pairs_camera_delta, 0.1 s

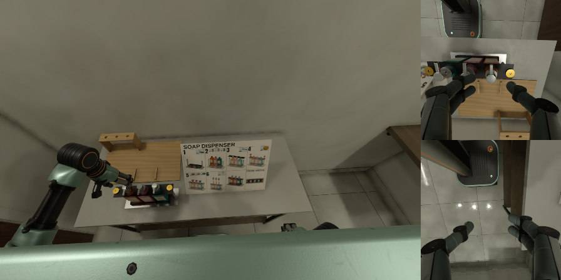R 299 391 614, 0 56 83, -5 -83 56, 60, tips 0 -39 145, 12 38 146, -12 38 146. L -362 178 648, 0 56 83, -100 4 -2, 53, tips 0 36 146, 12 -34 147, -12 -35 147. Base. Camera 1685, 0 -56 -83

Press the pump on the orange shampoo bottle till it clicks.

R: position x=+0 y=+0 z=+0 grip=+1 thumb thumb_x=+0 thumb_y=+0 thumb_z=+0 index index_x=+0 index_y=+1 index_z=+0 middle middle_x=+0 middle_y=+1 middle_z=+0 | L: position x=+1 y=+16 z=-25 rotation rx=-0.1 ry=+0.1 rz=+0.0 grip=+27 thumb thumb_x=+0 thumb_y=+13 thumb_z=+0 index index_x=+0 index_y=-14 index_z=+0 middle middle_x=+0 middle_y=-14 middle_z=+0 | base forward=+0 left=+0 turn_left=+0.0
